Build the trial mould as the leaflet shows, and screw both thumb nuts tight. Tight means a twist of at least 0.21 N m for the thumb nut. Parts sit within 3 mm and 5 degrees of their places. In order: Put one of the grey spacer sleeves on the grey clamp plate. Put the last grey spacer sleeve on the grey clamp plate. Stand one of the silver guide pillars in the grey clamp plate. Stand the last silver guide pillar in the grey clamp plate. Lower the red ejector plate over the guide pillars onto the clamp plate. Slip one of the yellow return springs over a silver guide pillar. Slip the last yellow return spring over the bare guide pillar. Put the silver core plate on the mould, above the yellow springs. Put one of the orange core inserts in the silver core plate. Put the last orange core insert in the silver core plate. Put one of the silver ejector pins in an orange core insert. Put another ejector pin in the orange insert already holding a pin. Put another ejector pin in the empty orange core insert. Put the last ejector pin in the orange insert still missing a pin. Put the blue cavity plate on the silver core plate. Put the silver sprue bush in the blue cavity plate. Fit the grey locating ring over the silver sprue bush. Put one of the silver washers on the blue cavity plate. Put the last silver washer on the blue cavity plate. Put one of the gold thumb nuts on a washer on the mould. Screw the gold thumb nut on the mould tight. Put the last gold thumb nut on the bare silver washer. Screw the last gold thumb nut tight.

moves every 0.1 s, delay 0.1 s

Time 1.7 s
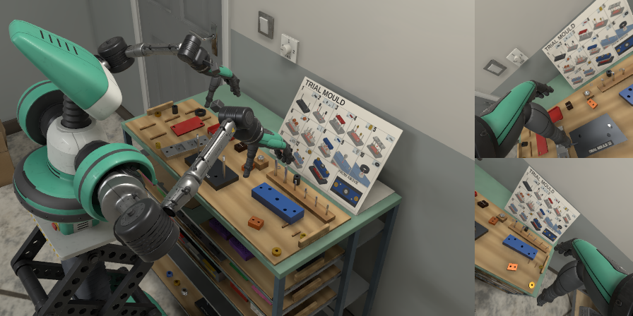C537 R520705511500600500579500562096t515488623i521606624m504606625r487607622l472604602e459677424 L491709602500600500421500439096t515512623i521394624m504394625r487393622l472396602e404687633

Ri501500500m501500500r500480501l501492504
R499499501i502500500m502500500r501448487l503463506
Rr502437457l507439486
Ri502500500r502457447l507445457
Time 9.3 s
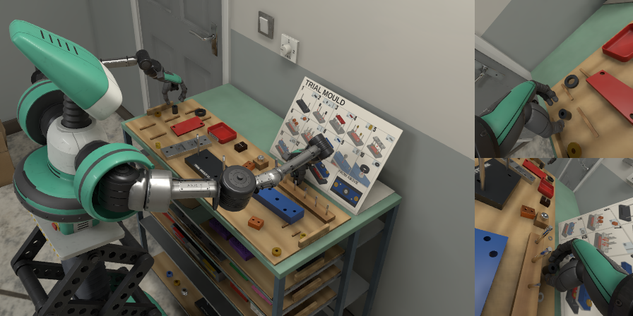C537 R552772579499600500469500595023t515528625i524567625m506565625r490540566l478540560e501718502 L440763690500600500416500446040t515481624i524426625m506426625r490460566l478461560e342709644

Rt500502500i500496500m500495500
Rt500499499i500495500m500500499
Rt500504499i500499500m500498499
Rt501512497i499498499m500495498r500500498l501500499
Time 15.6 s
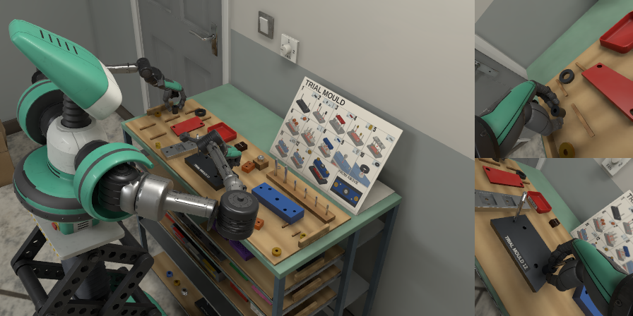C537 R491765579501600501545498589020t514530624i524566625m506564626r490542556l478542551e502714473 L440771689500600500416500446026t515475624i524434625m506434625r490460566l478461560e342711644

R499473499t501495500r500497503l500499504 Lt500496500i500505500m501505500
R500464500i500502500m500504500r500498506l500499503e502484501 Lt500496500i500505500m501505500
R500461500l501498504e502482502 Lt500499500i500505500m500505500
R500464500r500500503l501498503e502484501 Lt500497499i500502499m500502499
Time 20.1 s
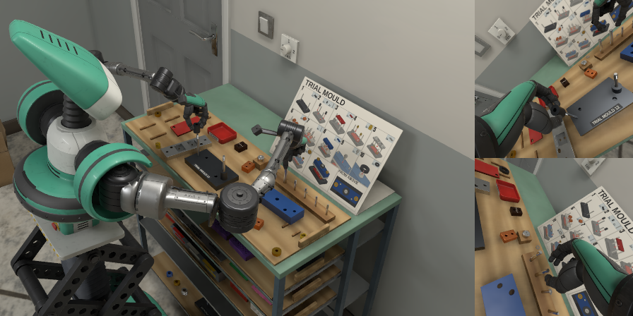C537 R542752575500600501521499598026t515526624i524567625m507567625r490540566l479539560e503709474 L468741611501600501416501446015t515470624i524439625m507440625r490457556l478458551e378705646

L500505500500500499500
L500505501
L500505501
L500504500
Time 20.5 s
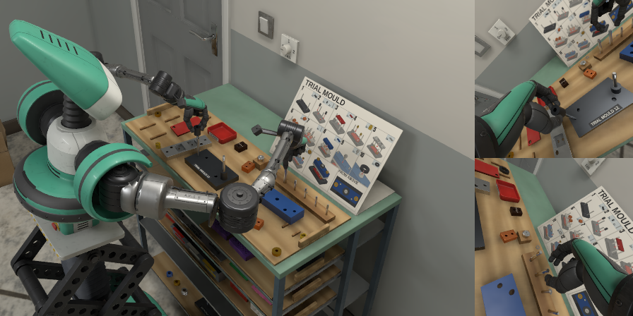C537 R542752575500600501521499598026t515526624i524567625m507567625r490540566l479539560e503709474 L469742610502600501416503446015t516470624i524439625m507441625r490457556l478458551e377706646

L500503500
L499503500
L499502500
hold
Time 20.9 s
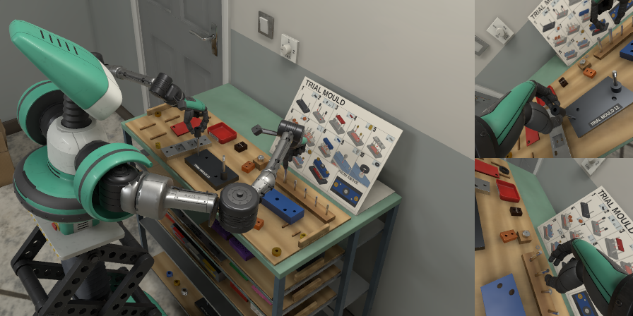C537 R542752575500600501521499598026t515526624i524567625m507567625r490540566l479539560e503709474 L469744610502600501416503446015t516470624i524439625m507441625r490457556l478458551e377707646

hold
L500510499
L500521499
L499530500
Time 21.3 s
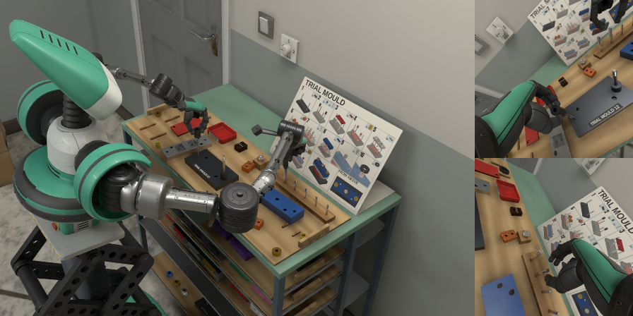C537 R542752575500600501521499598026t515526624i524567625m507567625r490540566l479539560e503709474 L468746610502600501416503446015t516470624i524439625m507441625r490457556l478458551e377708646

L499533500e496511500
L499534500e497511499
L499531500e497511499
L499523500
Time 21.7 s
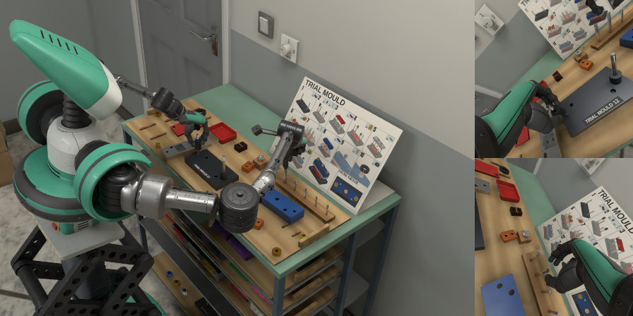C537 R542752575500600501521499598026t515526624i524567625m507567625r490540566l479539560e503709474 L468759610502600501416502446015t516470624i524439625m507441625r490457556l478458551e376712645

L499514500
L499506500
hold
hold
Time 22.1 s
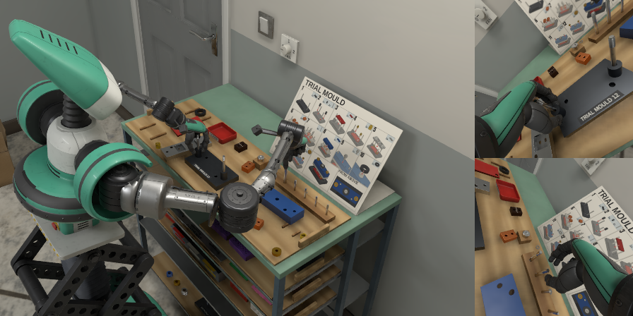C537 R542752575500600501521499598026t515526624i524567625m507567625r490540566l479539560e503709474 L468766610502600501416503446015t516470624i524439625m507441625r490457556l478458551e375715645

hold
R500510500499500500500t500504500i500496500m500495500 L500500499t500492498i499505498m500504498
R500520500 Lt500501500i500501500m500501500
R500526500t500504500i500496500m500495500 Li500499500m500499500
R500522500t500504500i500496500m500495500 L500498500t500502500i500498500m500498500
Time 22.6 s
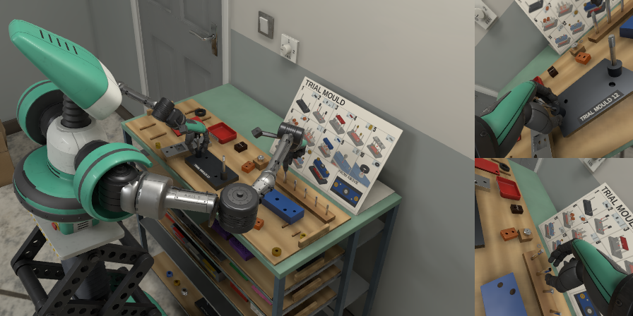C537 R542756575500600500521500598020t515529624i524565625m507564625r490540566l479539560e503710474 L468766610502600501416503446017t516471624i524438625m507440625r490457556l478458551e376715645

R499514499i500496500m500495500 L499495500t500502500i500498500m500498500
Rt500503500i500496500m500494500 L499490500t500502500i500497500m500497500
Rt500503500i500496500m500494500 L499481500t500505500i500494500m500492500r500500503l500501503
Rt500504500i500496500m500494500 L500473500t500503500r500501503
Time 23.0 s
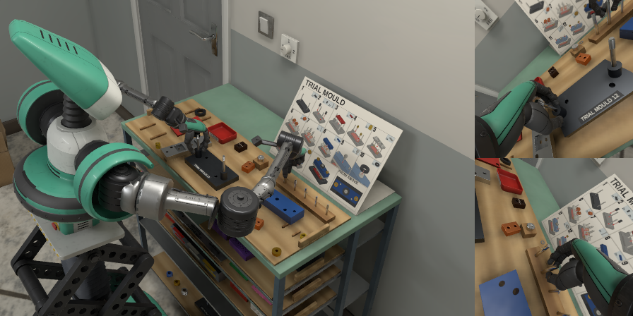C537 R542763575500600501521499598011t515533624i524560625m507558626r490540566l479539560e502713474 L468764610502600501416503446022t516473624i524436626m507437626r490457556l478458551e375715645

R500500500i500495500m500495499 L500465500r500502507l501502506
Rt500504500i500495500 L500461500m500499500r500501504l501501503e502482502
Rt500499500i500495500m500498500 L500465500
Rt500503499i499499499m500499499r500500499 L500473500r500500502l500500502
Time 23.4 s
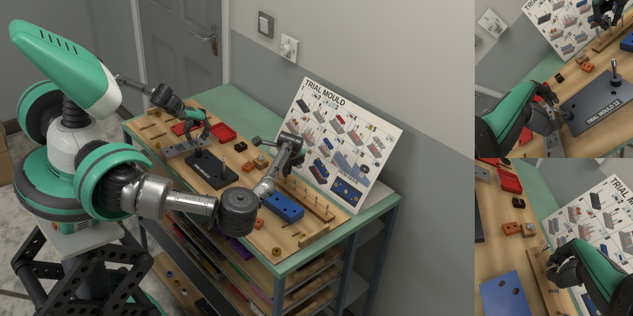C537 R542763575500600501521499598003t515536624i524556626m507552625r490540566l479539560e502713474 L468751610503600501416503446031t516476624i524431626m507430626r490459562l478460556e376710646

Rt500505498m500498499r500500497l500500498 L500485500
Rt500507498i499499499m500498499 Lt499499501r500500502
Rr500500497l500500497 L500499500r500500502l500500501
Rt500504499i500496499r500501498 Lt499499500r500500502
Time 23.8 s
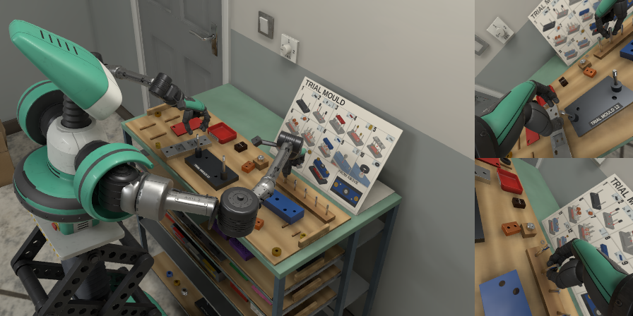C537 R542763575500600501521499598002t515537624i524556625m507551625r490540564l479539558e503713474 L468744610502600501416503446031t516476624i524431626m507431626r490459564l478460558e377707646

Ri499496499r500501498l500501498 Ll501500501
Rr500501498 Lr500501501
R500497500 L499501503499503500500t500504500i500497500m500497500l501501501
R500490500 L497504510499510501500t500509500i500491500m500491500
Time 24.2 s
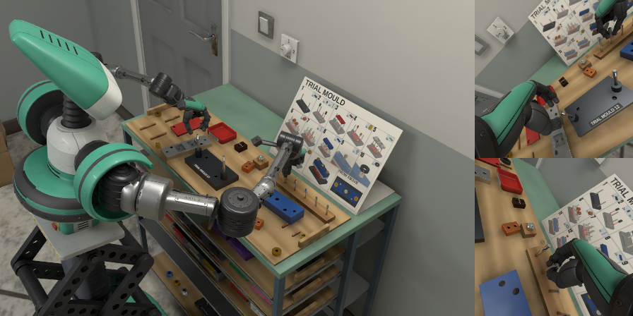C537 R542763575500600501521499598001t515537624i524555626m507550625r490541562l478540556e503713474 L468744610502600501416503446029t515475624i524431626m507431626r490459566l479460559e377707646

R496480501500498500500 L493508521498518503500t500514500i500486500m500486500
R488469502500495500500 L490511531498526505500t500514500i500486500m500486500
R477464503500491500500 L488513538498532506500
R463467504500486500500e500488495 L488514540499535506500
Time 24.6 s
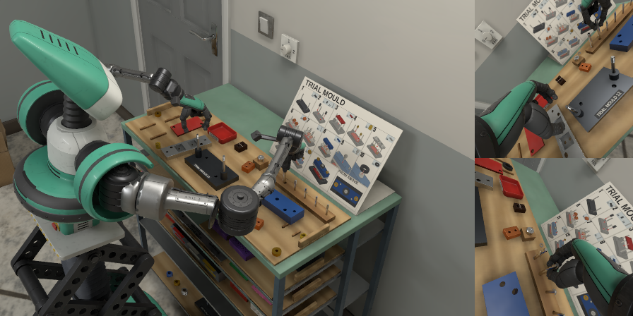C537 R540756575500600501518499598001t515537624i524556626m507550625r490541561l478540555e503711474 L466747618498600499406498467055t515488624i524417626m507418626r490460566l479461559e367708647

R454471505500482500500 L488514541499536506500
R450474505500480500500 L488514540500536506500
R450474505500480501500 L487515540501536506500
R449474505500480501500 L487515539502536506500
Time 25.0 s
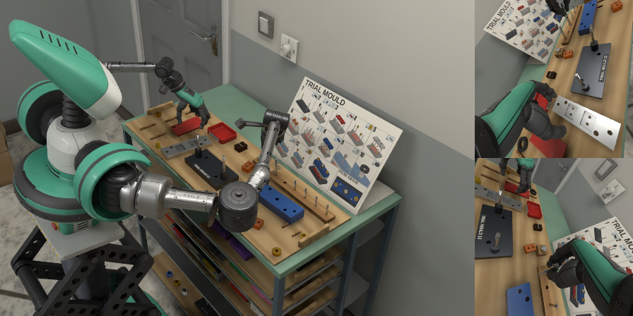C537 R523743577501600501496499600001t515537624i524556626m507550625r490541561l478540555e503707473 L461753634489599501402489516064t515492624i524414626m507414626r490460566l479461559e360709647

R449473505500479501500 L488514539503536505500e514502500
R448474505499479500500 L488514538504536505500e519500500
R449480506499480500500 L489512535505532504500
R452496506500481501500e502497513 L490510526504525503500
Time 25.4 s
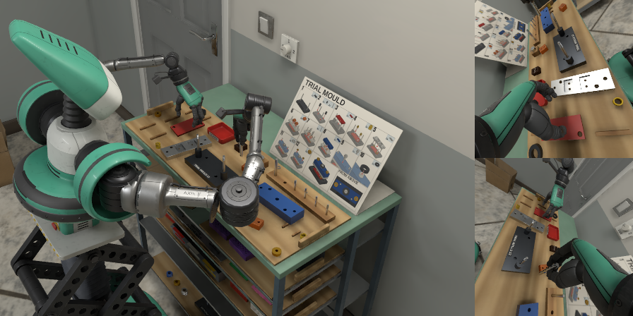C537 R502733579500600501468499595001t515537624i524556626m507550625r490541561l478540555e503705476 L455759651484598512423480560064t515492624i524413626m507414626r490460566l479461559e365710647

R459515504500484501500e501505509 L493506517503516502500
R473535502500489501500e500514503 L497503508502508502500
R485544501500494501500e499518500
R494542500e498517497
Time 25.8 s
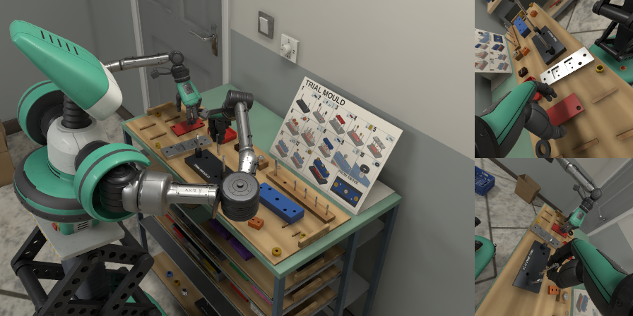C537 R486737581500600501447499585001t515537624i524556626m507550625r490541561l478540555e504706480 L453762659485597520441475577064t515492624i524413626m507414626r490460566l479461559e370711646

R498530500e499510497
R500517500e499506498
R500509500
R500502500
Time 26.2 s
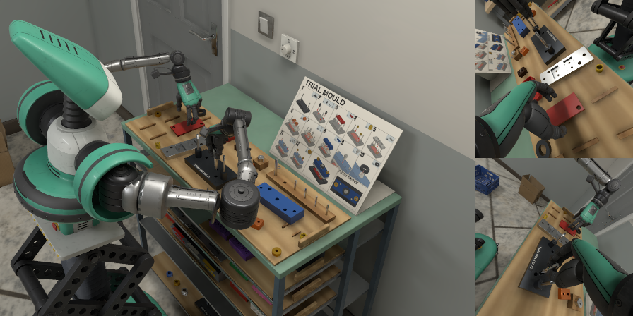C537 R484751581499600500446499584001t515537624i524556626m507550625r490541561l478540555e503711479 L453762659484597520441475577064t515492624i524413626m507414626r490460566l479461559e370711646

hold
hold
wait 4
R500500500
R500503499501500502500
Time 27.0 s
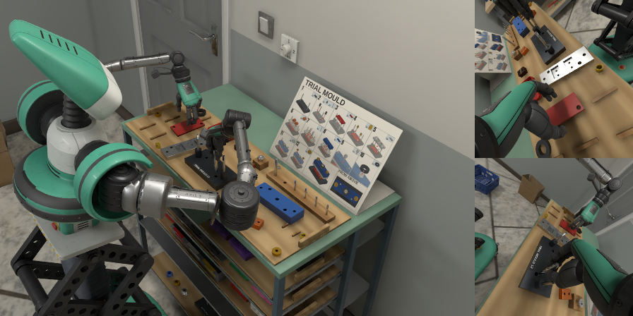C537 R484751581499600501446499584001t515537624i524556626m507550625r490541561l478540555e503712479 L453762659484597520441475577064t515492624i524413626m507414626r490460566l479461559e370711646

R500505499502500504500
R501506499501500504500t501504499m500499500
R501505499
R500506499
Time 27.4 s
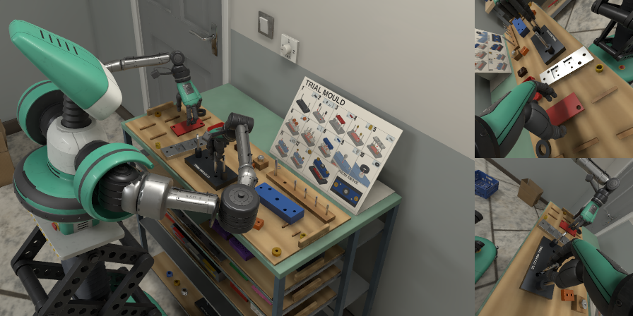C537 R484753581495600502446496584001t515537624i524556626m507550625r490541561l478540555e503713478 L453762659484597520441475577064t515492624i524413626m507414626r490460566l479461559e370711646

R499506500
R499506500
R500505500
R500505501
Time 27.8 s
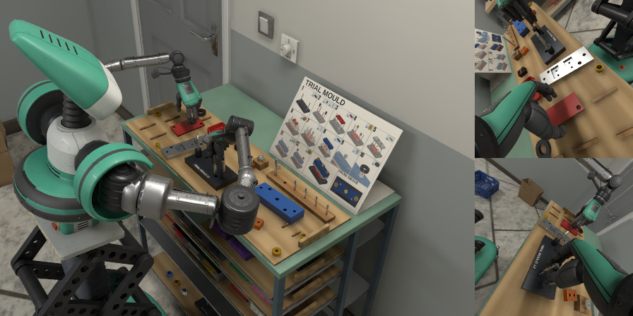C537 R484756581495600502446496584001t515536624i524556626m507550625r490541561l478540555e503715478 L453762659484597520441475577064t515492624i524413626m507414626r490460566l479461559e370711646

R501505502
R500504501
R500504500
R499504500
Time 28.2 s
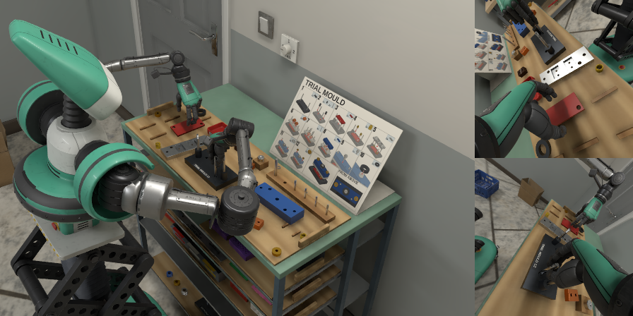C537 R484758582495600502446496584001t516536624i524556626m507550625r490541561l478540555e503715478 L453762659484597520441475577064t515492624i524413626m507414626r490460566l479461559e370711646

R500505500
R500505500
R500506499
R499505499
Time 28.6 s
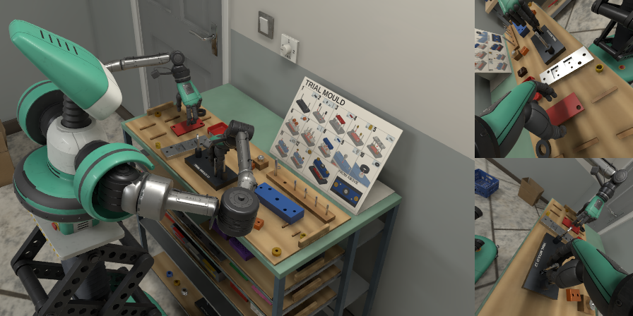C537 R485760582495600502446496584001t515536624i524556626m507550625r490541561l478540555e503716478 L453762659484597520441475577064t515492624i524413626m507414626r490460566l479461559e370711646

R499503500
R500501500
hold
hold
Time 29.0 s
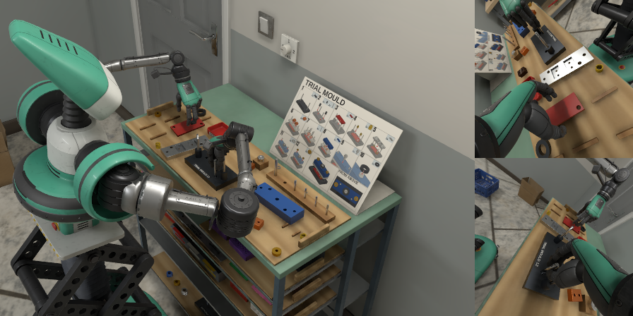C537 R484761581495600502446496584001t516536624i524555626m507550625r490541561l478540555e502717478 L453762659485597520441475577064t515492624i524413626m507414626r490460566l479461559e370711646

R500501500t500502500i500498499
Rt500499500i500500501m500501500
Ri500501500
R500499500t500498500i500502500m500502500
R500493500t500498500i500503499m500503500
R500485500t500497500i500503500m500504500
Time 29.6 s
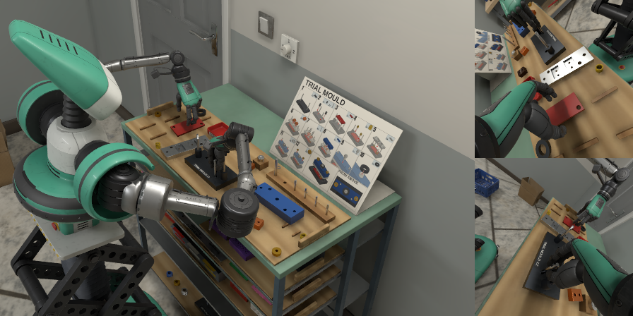C537 R484762581495600502446496584004t515535624i524557626m507551625r490541561l478540555e502717478 L453762659484597520441475577064t515492624i524413626m507414626r490460566l479461559e370711646

R499472500t500492500i500508500m500513500r500500502l500500501
R501461500t500491500i500509500m500515500l500500502e503484501
R508457500500506500500t500494500e502482499
R519462501500513500500t500498500r500500502l500500502e501483496
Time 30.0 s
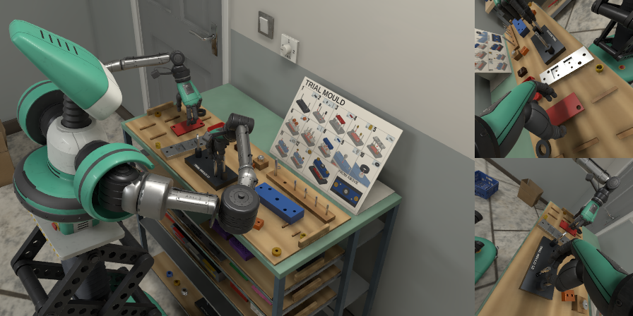C537 R485752581495600502446496584020t515528624i524564626m507562625r490541562l478540556e503713478 L453762659484597520441475577064t515492624i524413626m507414626r490460566l479461559e370711646

R534479502500522499500i500501500r500500502e500487492
R546498503499530499500e500492491
R553508503499534499500r500500502l501500501
R554509503499535499500r500499501
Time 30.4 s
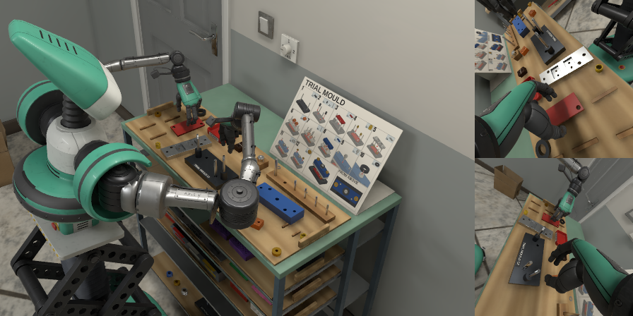C537 R497742582497600503472497596027t515526624i524568626m507568625r490541564l478540558e503708476 L453762659484597520441475577064t515492624i524413626m507414626r490460566l479461559e370711646

R553509503500535498500r500499501
R552509504499535498500l500499501
R551509504499534498500
R548510504499532499500
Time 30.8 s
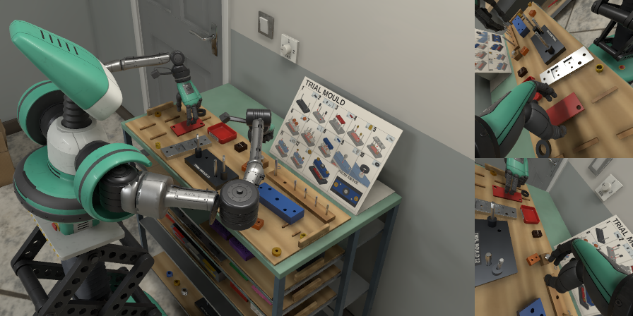C537 R519746584499600502520498598027t515526624i524568626m507568625r490540566l479540559e503707475 L453762659485597520441475577064t515492624i524413626m507414626r490460566l479461559e370711646

R536514503499523499500e501499511
R521514502499514499500
R508510500
hold
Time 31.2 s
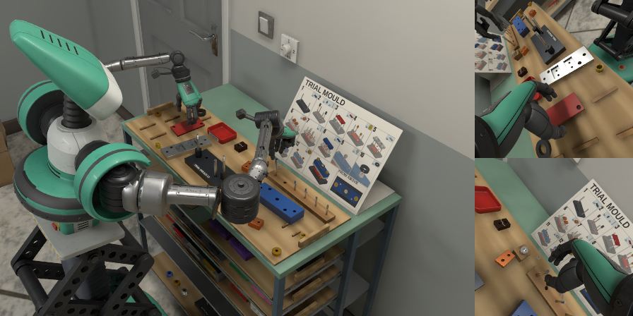C537 R534751585500600501552499586027t515526624i524568626m507568625r490540566l479539560e504707480 L453762659484597520441475577064t515492624i524413626m507414626r490460566l479461559e370711646

hold
R500500500500500499500
hold
hold
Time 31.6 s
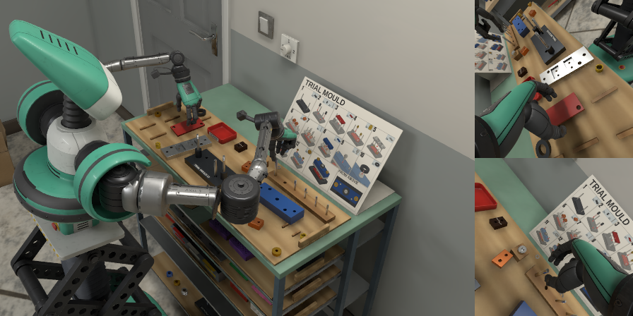C537 R534752585501600501553499585027t515526624i524568626m507568625r490540566l479539560e504707480 L453762659484597520441475577064t515492624i524413626m507414626r490460566l479461559e370711646

hold
R499510500t500505500i500494499m500496500
R499521500
R500527500i500494500m500496500
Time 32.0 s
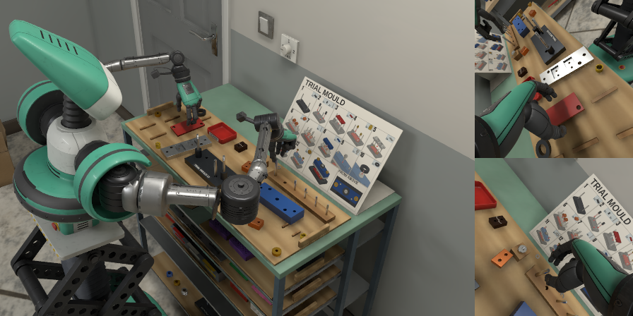C537 R534755585501600501553499585022t515528624i524565625m507566625r490540566l479539560e504708480 L453762659485597520441475577064t515492624i524413626m507414626r490460566l479461559e370711646

R501523500501501499500t500504500i500496500m500496500
R500514500t500504500i500496500m500496500
Rt500504500i500495500m500496500
Rt500504500i500496500m500496500
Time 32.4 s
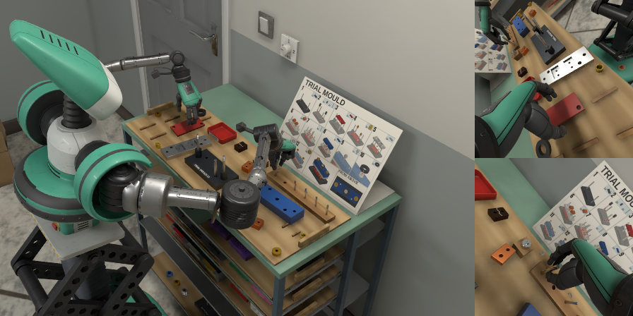C537 R534763585501600501553498585012t515533624i524559625m507561625r490540566l479539560e503711480 L453762659484597520441475577064t515492624i524413626m507414626r490460566l479461559e370711646

Rt500504500i500495500m500496500
Rt500504500i500495500m500495500
Rt500505500i500495500m500495500
Rt500499500i499500500m500495500
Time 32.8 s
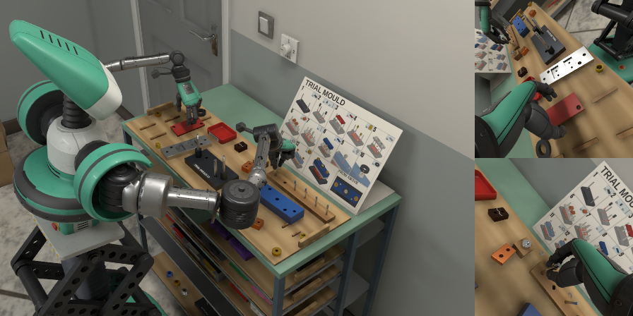C537 R534763585502600501553498585004t515537625i524554626m507556625r490540566l479539560e503712480 L453762659484597520441475577064t515492624i524413626m507414626r490460566l479461559e370711646

Rt500504498i499498499m499499499
Rt500506498r500500498l500500498
Rr500500497l501500497
Rt500505499
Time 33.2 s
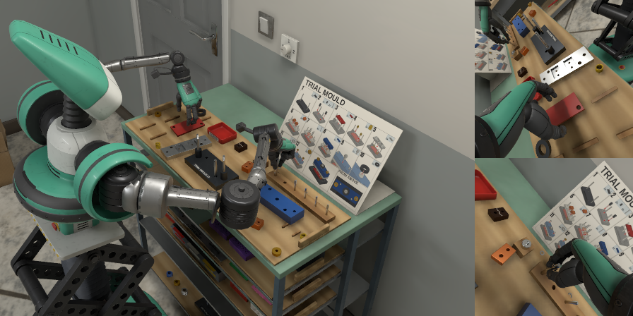C537 R534763585502600501553498585003t515537624i524554626m506555625r490540566l478539559e503712479 L453762659484597520441475577064t515492624i524413626m507414626r490460566l479461559e370711646

Rm500498499r500500497l501501498
R500498499r500501498l500501498
R500492499
R498484501
R486477505
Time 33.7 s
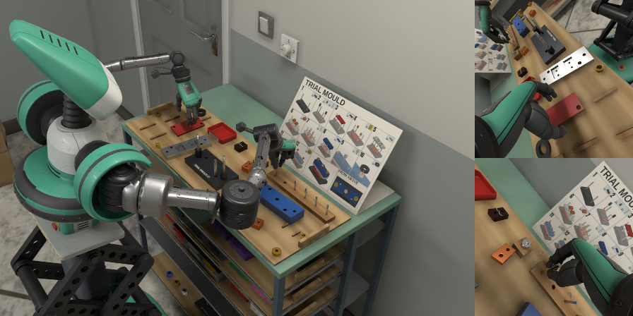C537 R534762585502600501553498584002t515538624i524554626m506556625r490541561l479540555e503711479 L453762659484597520441475577064t515492624i524413626m507414626r490460566l479461559e370711646

R472475510e501488505
R458482515
R449492518
R444499520499500501500
